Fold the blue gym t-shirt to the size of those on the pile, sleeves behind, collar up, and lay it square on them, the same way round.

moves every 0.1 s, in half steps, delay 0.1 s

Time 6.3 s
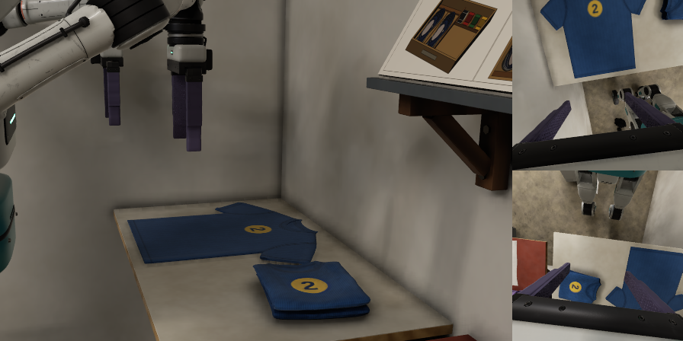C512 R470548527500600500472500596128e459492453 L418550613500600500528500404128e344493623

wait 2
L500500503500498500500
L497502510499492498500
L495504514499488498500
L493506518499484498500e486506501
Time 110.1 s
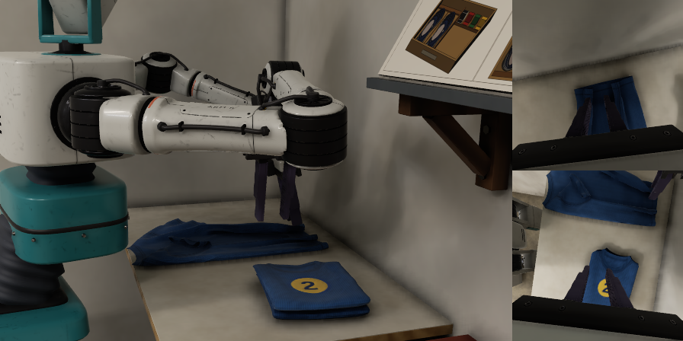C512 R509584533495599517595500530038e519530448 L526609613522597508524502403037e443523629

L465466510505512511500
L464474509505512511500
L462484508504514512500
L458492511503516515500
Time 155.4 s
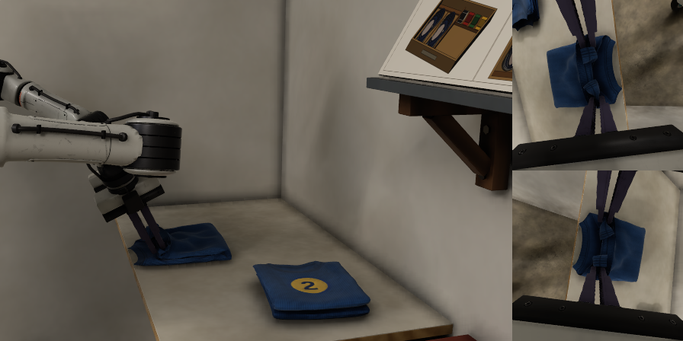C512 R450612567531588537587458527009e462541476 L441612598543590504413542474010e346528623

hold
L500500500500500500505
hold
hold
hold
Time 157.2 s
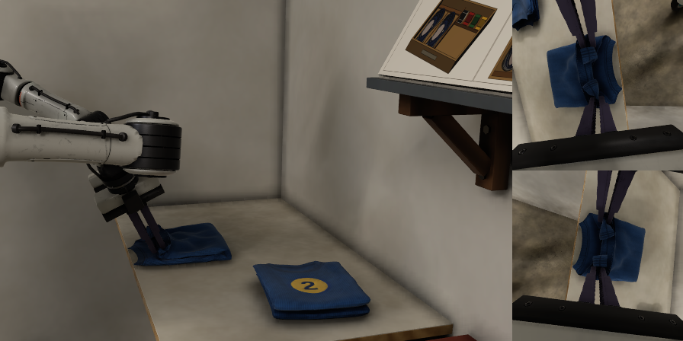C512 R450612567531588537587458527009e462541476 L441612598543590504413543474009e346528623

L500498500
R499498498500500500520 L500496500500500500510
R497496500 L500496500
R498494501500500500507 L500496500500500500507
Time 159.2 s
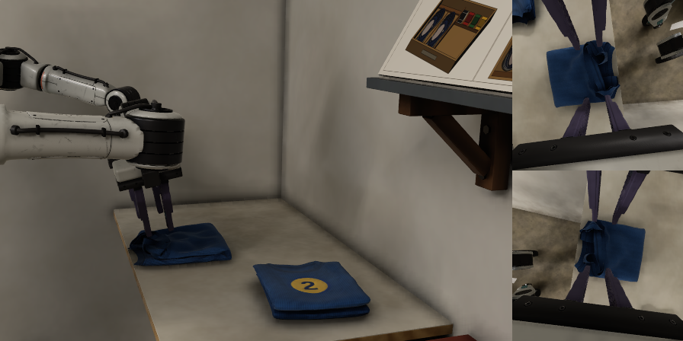C512 R451602567509595530594482529036e463537474 L442602599520598497406518472036e356522620

R519488506497500512500 L521488505497500512500
R519488506495500511500 L521488505495498511500
L512492503498498507500
L504498502
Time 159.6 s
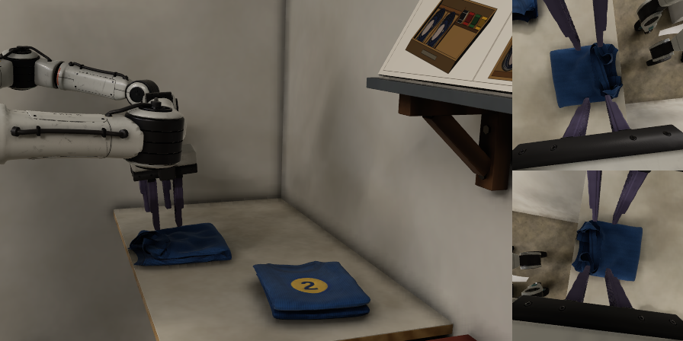C512 R456600568500596527595491529036e463537475 L446600599512599494405509471036e365521616

R500500500
hold
hold
hold
R504500505501500502497 L508500501497502500496
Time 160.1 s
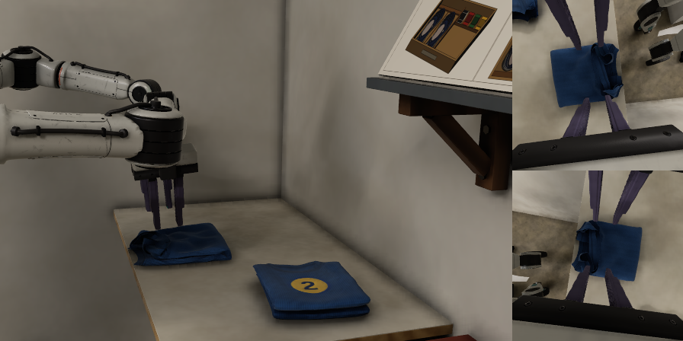C512 R456600568501596527595491529036e463536475 L446600600511599494405509471036e366521616

R508500507502500503492 L517500503493502500491
R509502508501500504500 L520502503490500500500
R510502510501500504490 L522502503487500499485
R507502512504500505500 L528502504487500499500
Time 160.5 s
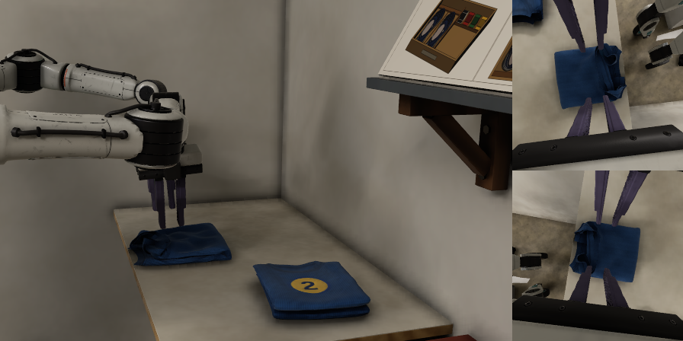C512 R457600570498596528595493529021e462537476 L450600600511599488405507471020e368522615

R507502512504500505493 L528504504486500501492
R508504514504500505500 L528504502484502499500
R507504517504500505494 L527506503482502499494
R506506515504500505500 L525506504482500499500
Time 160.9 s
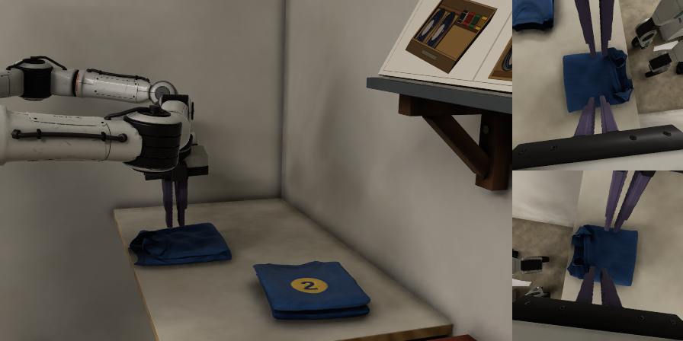C512 R459600573495595530596496529006e462538477 L456601601511597476404504471004e373527612

R505506516504500505494 L524508502483500500495
R502506516502500506500 L520512500487500499500
R501508514502500506500 L516514501492500499500
R501510514 L514518502
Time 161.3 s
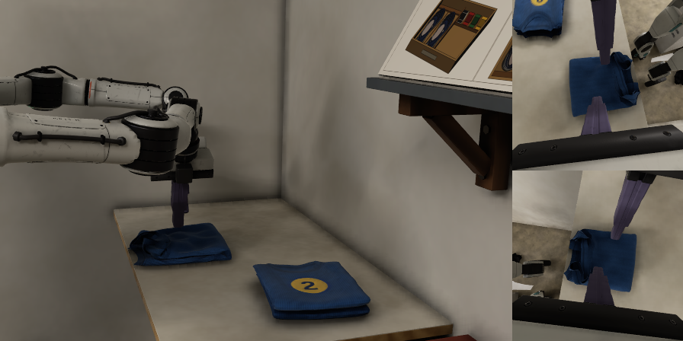C512 R460602577490594532596500529000e460540480 L461603601511593465404500471000e380532608

R499512516 L513524501
R498514514 L512526499
R499514513 L509528498
R498512514 L508528497
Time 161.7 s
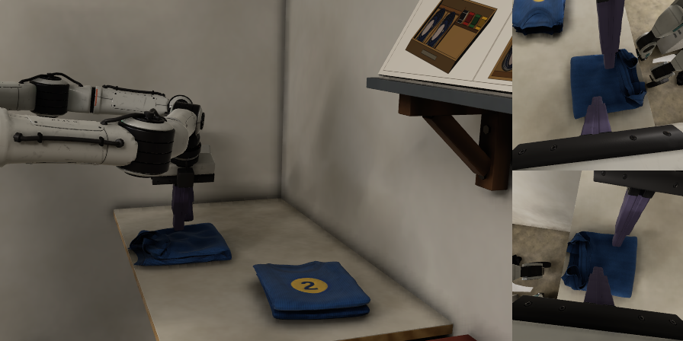C512 R460605580490594532596501529000e458541483 L463608601511593464404500471000e384535604

R498512511 L506524498
R497512510 L505522496
R498510507 L503520498
R500506503 L502510499
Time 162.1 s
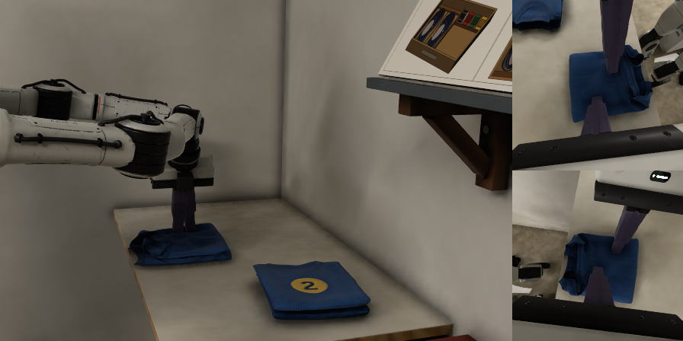C512 R459607582490594532596500529000e456542486 L464613600511593464404500471000e386539602

R501502502
L500500500
hold
hold
L499502498
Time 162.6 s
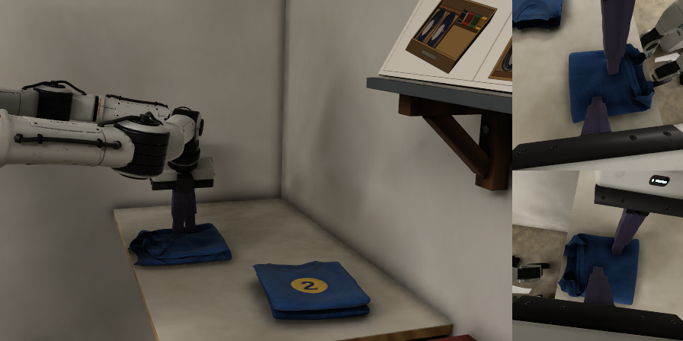C512 R459608582490594532596500529000e456543486 L465614600511593464404500471000e387539601

L499504498
L500504500
L502504499
hold
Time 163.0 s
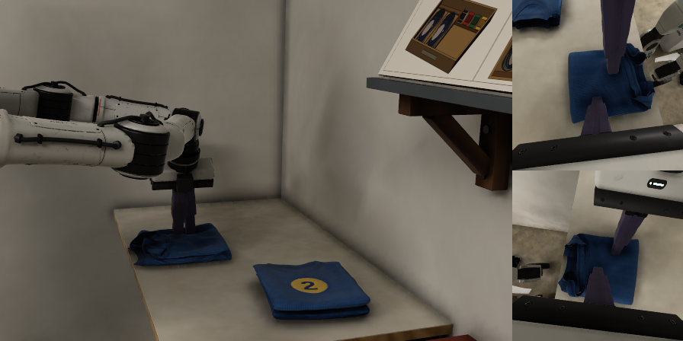C512 R459608582490594533596500529000e456543486 L465615600511593464404500471000e387540601

L500504497
hold
hold
hold
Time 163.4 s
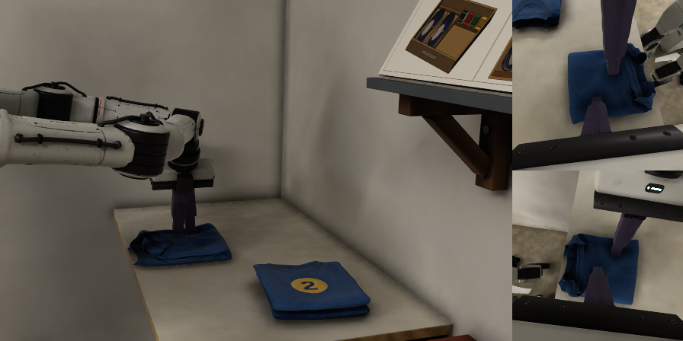C512 R459608582490594533596500529000e456543486 L465615600511593464404500471000e387540601

R500508500
R500514500 L500502500
R499518498
R497516500 L500504500
R497514500
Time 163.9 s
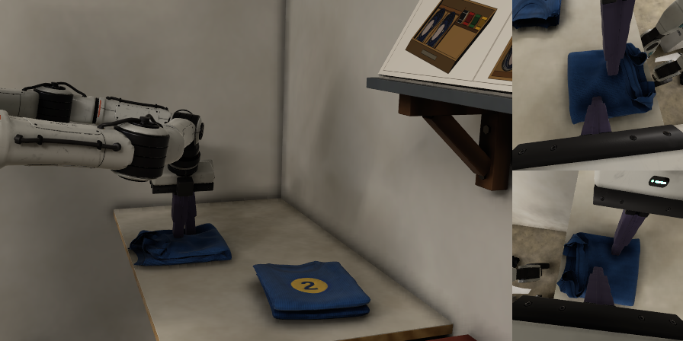C512 R459610582490594533596500529000e455544486 L465616600511593464404500471000e387540601

R499510498 L502502499
R499506498 L502502499
R497504500502500499500
R492504499 L499502498
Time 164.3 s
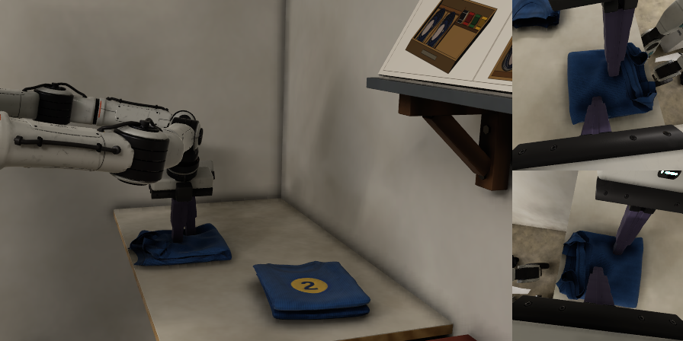C512 R458612582490594533596500529000e455545486 L465616600511593464404500471000e387541601

R490502497 L500502497
R488500497 L502504499
R485500496
R482502496
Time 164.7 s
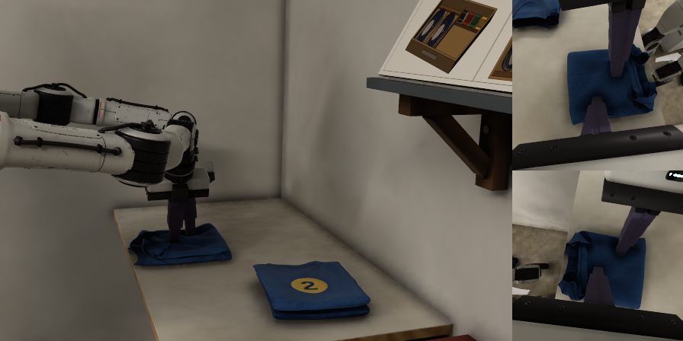C512 R456613582490594533596500529000e456546485 L465617599511593464404500471000e387541601

R482502496
R484500495 L500502500
R485500493 L500504500
R486502495
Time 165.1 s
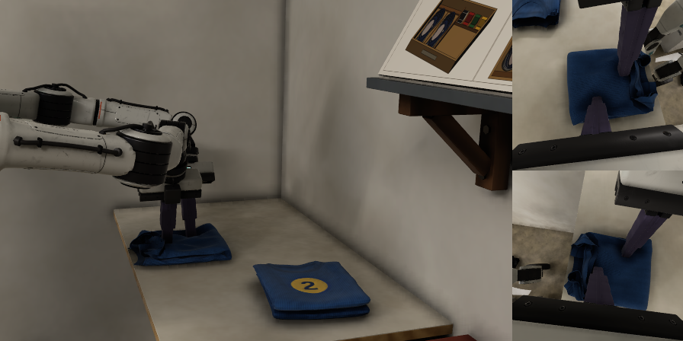C512 R452613581490594533596500529000e457546483 L465617599511593464404500471000e387541601

R485504496 L500502497
R485502496
R485502496 L500502500
R485502496 L500504500
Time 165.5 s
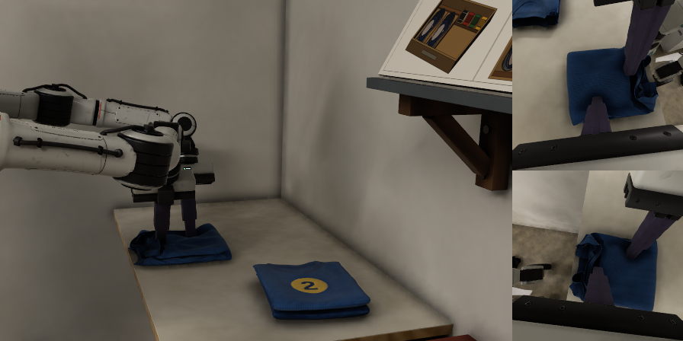C512 R449614580490594533596500529000e457546482 L465617599511593464404500471000e387541601

R485502496
R485502496
R484502495
R485502496
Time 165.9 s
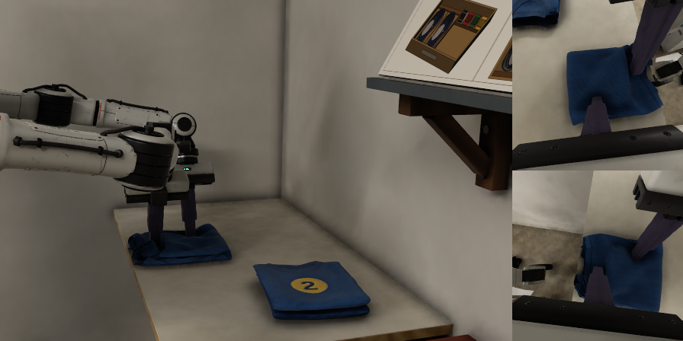C512 R446614579490594533596500529000e458547482 L465618599511593464404500471000e387541601

R485502496 L502504499
R484502495
R484502495
R485502496
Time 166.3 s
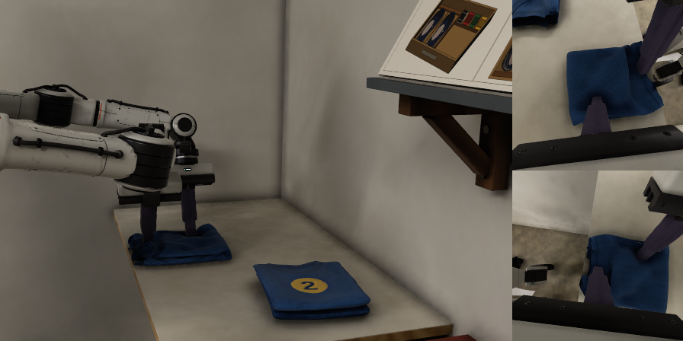C512 R442614578490594533596500529000e458547481 L465618599511593464404500471000e387541600

R485502496 L500502500
R488502497
R490500497
R490494497
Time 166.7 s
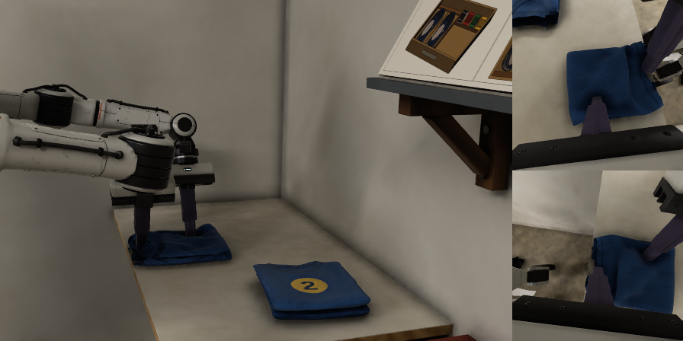C512 R439615577490594533596500529000e458547480 L465618599511593464404500471000e387541600

R492490496
R493486498
R496482498
R498480497
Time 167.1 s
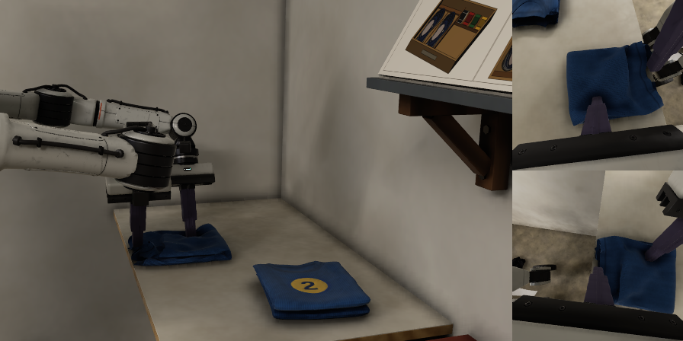C512 R437613576490594533596500529000e459546480 L465618599511593464404500471000e387541600

R499482496
R503484498
R506484498
R510484497
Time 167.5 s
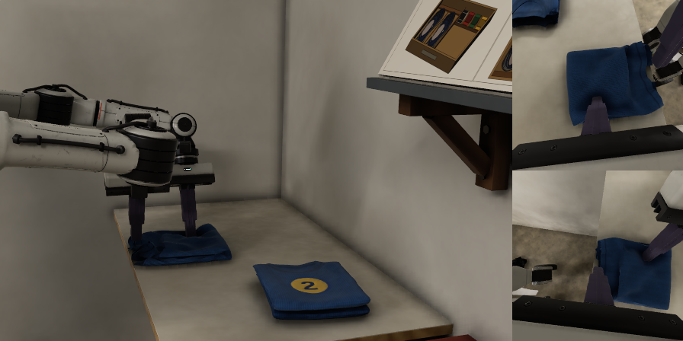C512 R437609575490594533596500529000e459544479 L465618599511593464404500471000e387541600

R515486497
R520486497
R520486497
R523486498
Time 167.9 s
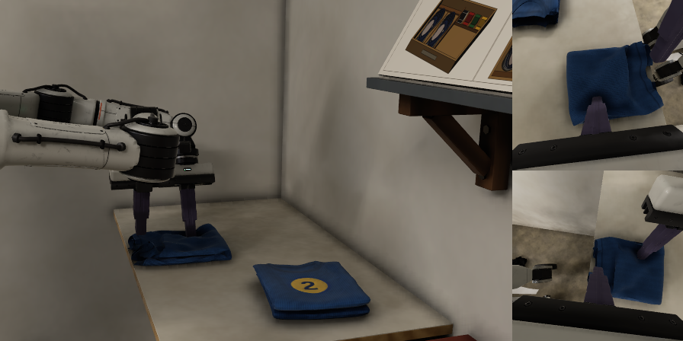C512 R440605575490594533596500529000e460543478 L465618599511593464404500471000e387541600

R528486497
R532486496
R532486496
R520492497
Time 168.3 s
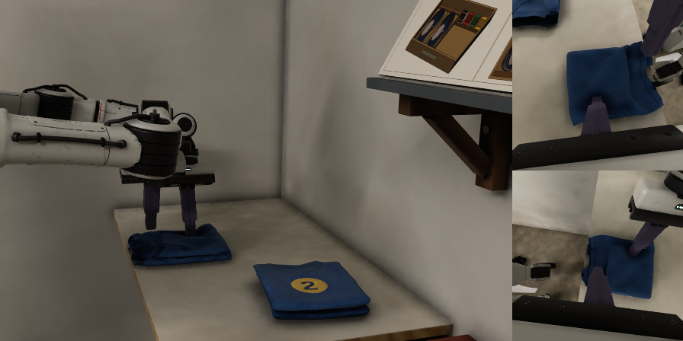C512 R446602574490594533596500529000e461541477 L465618599511593464404500471000e387541600

hold
hold
hold
R510500503
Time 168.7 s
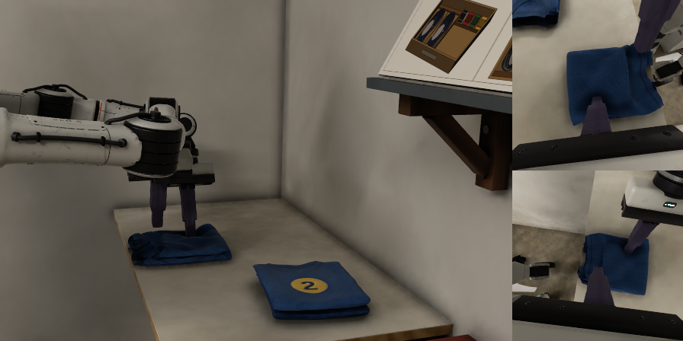C512 R449601574490594533596500529000e462540476 L465618599511593464404500471000e387541600

R521502505
R529502506
R533504508
R536506508
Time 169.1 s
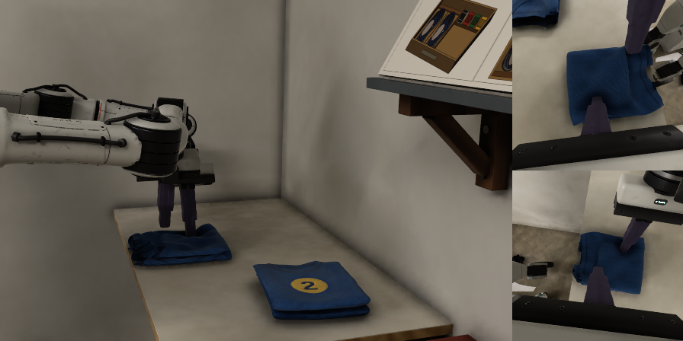C512 R454601575490594533596500529000e461540477 L465618599511593464404500471000e387541600

R538508507
R538510507
R535512507
R532514506500502500500
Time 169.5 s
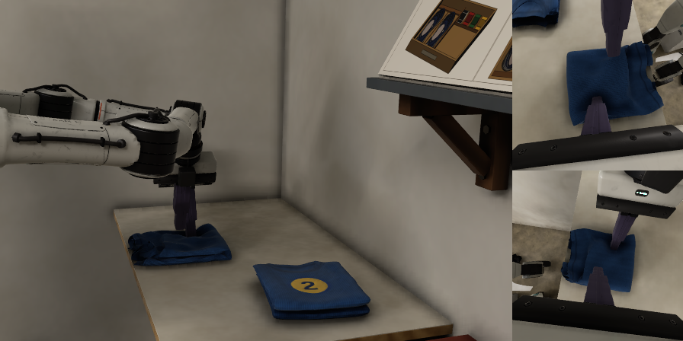C512 R462603576490594533596500529000e460541479 L465618599511593464404500471000e387541600

R529514506
R524516505
R518518504
R515520504
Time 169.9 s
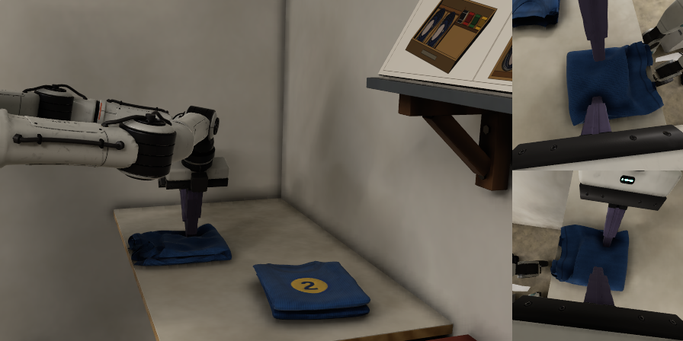C512 R467606578490594533596500529000e459542482 L465618599511593464404500471000e387541600

R512522503
R510522503
R508522504
R507522502
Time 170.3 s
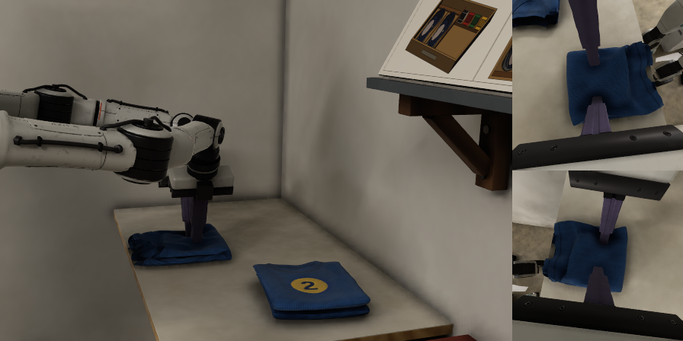C512 R470611578490594533596500529000e457544483 L465618599511593464404500471000e387541600

R506522501
R503520500
R501516502
hold
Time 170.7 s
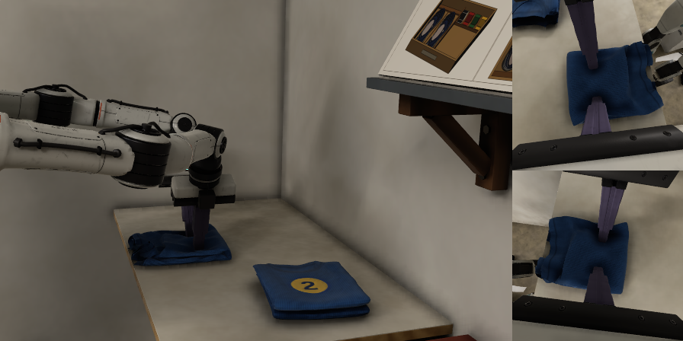C512 R471616578490594533596500528000e456546484 L465618599511593464404500471000e387541600

R500502500
hold
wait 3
R500502500 L500504497
hold
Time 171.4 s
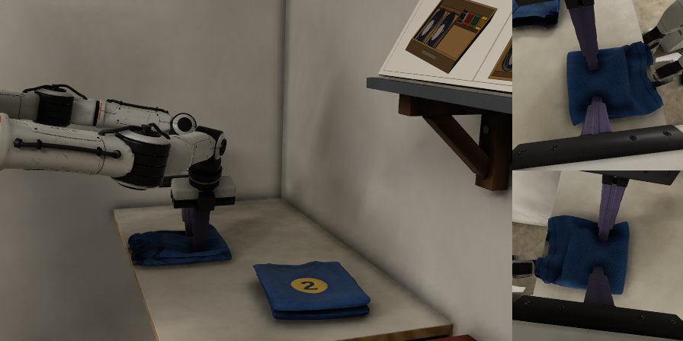C512 R471616579490594533596500528000e456547484 L465618599511593464404500471000e387541600

R501502502 L500502500
R501502502
R498502501 L500504500
hold
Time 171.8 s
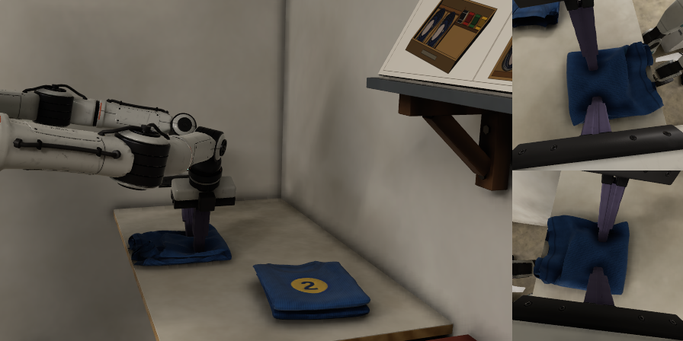C512 R471617579490594533596500528000e456547485 L465618599511593464404500471000e387541600

R500502500
hold
R501502502
R501502502
hold
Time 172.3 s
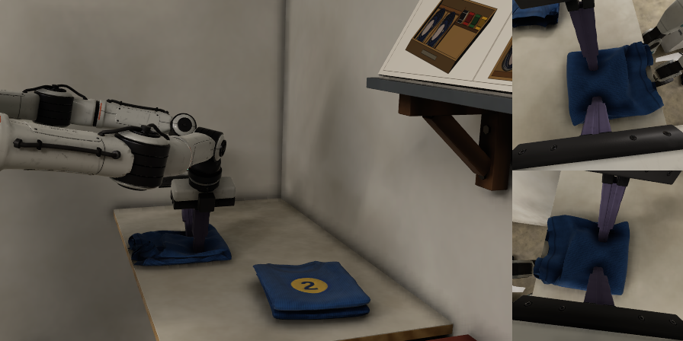C512 R471617579490594533596500528000e455547485 L465618599511593464404500471000e387541600

R500502500 L499504498
hold
R497502500 L497504500
R494502499 L496504498
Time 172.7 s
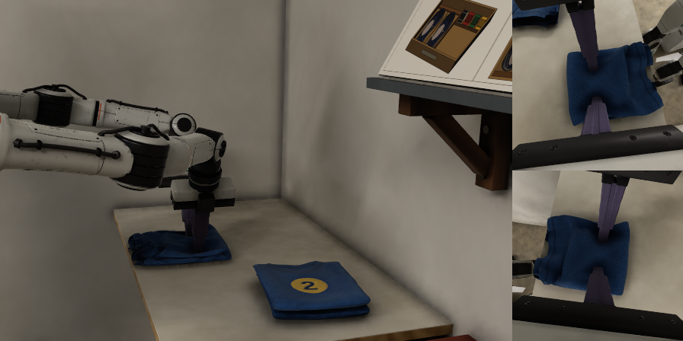C512 R471617579490594533596500528000e455547485 L465618599511593464404500471000e387541601

R494502499 L493504498
R493502498 L490504497
R490502497 L489504498
R489502498 L489504498
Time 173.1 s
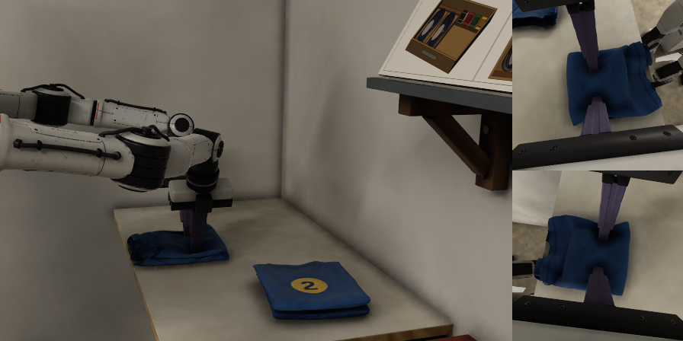C512 R469617578490594533596500528000e456547484 L464618598511593464404501471000e385541602

R489502498 L488504497
R490502497 L486504495
R488502497 L485504496
R488502497 L486504498
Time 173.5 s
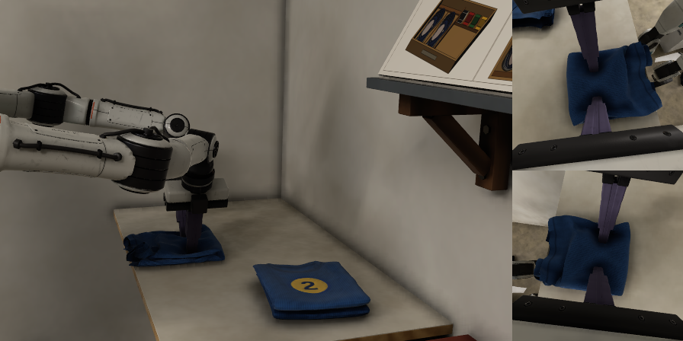C512 R467617578490594533596500528000e457548483 L461618597511593464404501471000e382541605

R488502497 L485504496
R488504497 L485506496
R488504497 L485506496
R486504498 L483504497
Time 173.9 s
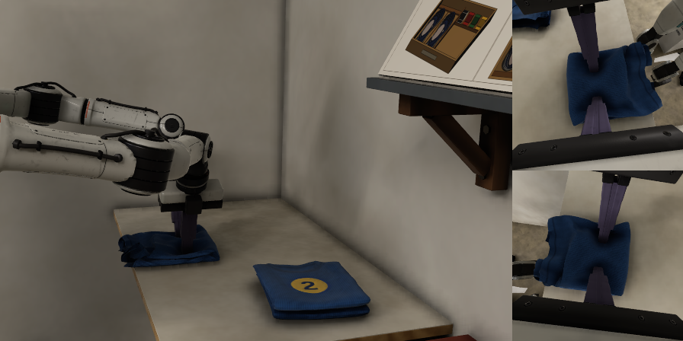C512 R464618577490594533596500528000e458548481 L459618597512593464404501471000e379541608

R486504498498500501500 L483506497
R488504497 L486506498
R489504498 L488506497
R489504498 L488504497
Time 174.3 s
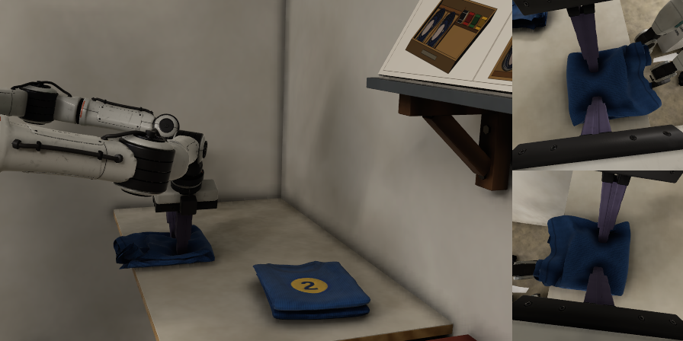C512 R461618576490594533596500528000e458548480 L456618596512593464404501471000e375540610

R489504498 L489504498
R490504497 L489506498
R493504498 L492506499
R494504499 L492504499
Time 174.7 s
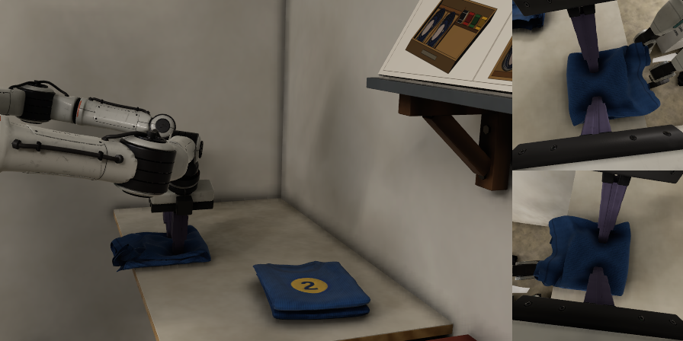C512 R459618576490594533596500528000e459548479 L454618595512593464404501471000e373540612

hold
R497504500 L496506501
hold
hold
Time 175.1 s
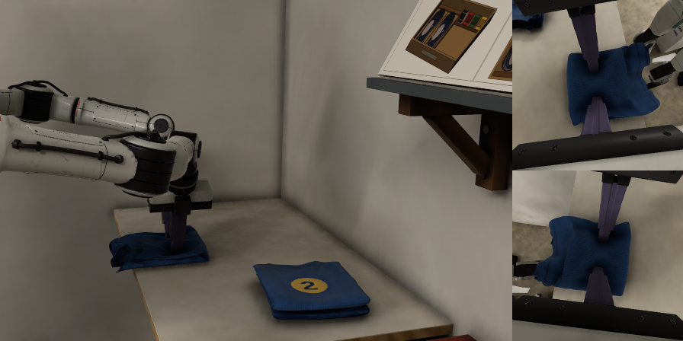C512 R459618576490594533596500528000e459548479 L454618595512593464404501471000e373540612

hold
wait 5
R502498499 L496500501
R500492497 L497494502
R502486499 L497488502
